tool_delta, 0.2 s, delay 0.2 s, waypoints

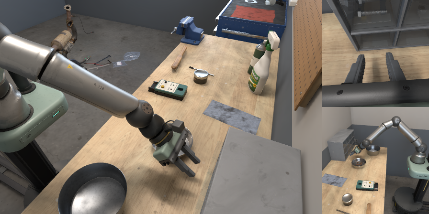R 96 527 311, 69 65 -33, -44 0 -90, 37. Camera 1484, 0 68 73, 100 0 0

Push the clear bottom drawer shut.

R502500457500499500540
